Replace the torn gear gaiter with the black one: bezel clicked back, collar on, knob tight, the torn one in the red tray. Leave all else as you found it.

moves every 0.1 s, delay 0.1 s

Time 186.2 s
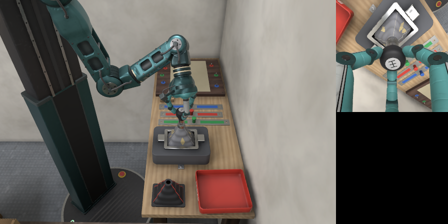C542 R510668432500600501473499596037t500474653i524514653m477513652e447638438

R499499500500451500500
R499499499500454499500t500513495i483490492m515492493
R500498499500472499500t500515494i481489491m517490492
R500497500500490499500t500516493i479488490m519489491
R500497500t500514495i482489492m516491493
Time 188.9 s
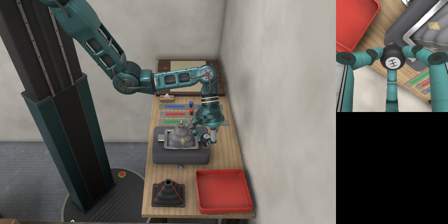C542 R534689416500600500484500599035t500475652i524514652m478513652e465631434

R501516499500506500500
R500513499500503500500t500512495i485490493m514492493
R500507500t500504498i495497498m505497498
Rt500499500i501500500m499500500
Rt500499500
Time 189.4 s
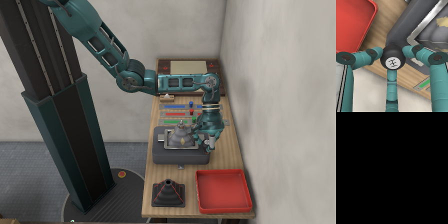C542 R534695416500600500491500600037t500475652i524514652m477513652e467630434

Rt500498500i501501500m499501500
Rt500498500i502501500m498501500
Rt500494500i504503500m495503500
Rt500491500i507504500m493504500
Rt500493500i505503500
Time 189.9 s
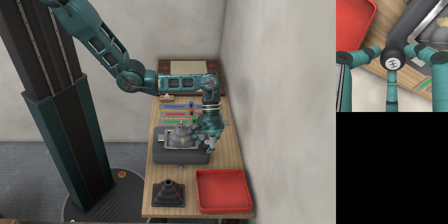C542 R534695416500600500490500600050t500467652i529517653m472516652e467630434

Ri502501500
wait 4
R500500500
R500501500
hold
R501500500
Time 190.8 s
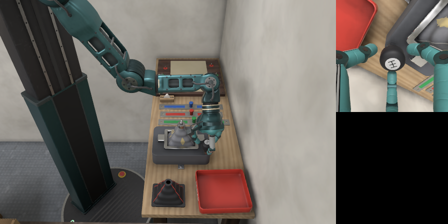C542 R534695416500600500490500600056t500464652i532518653m468518652e467630434

hold
hold
R499488501500499498500t500505500i495497500m504498500
R497476502499497495500
R490472505498495490500m504498500
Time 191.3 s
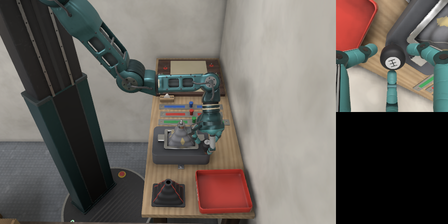C542 R534692416502600500489500599052t500466652i529517653m470517652e464632434

R483471510497493487500t500503499i496498499m504498499
R476467515497490489500t500501500i499500500m501499500
R471465519498488493500
R466470523499488498500
R464479525499488504500
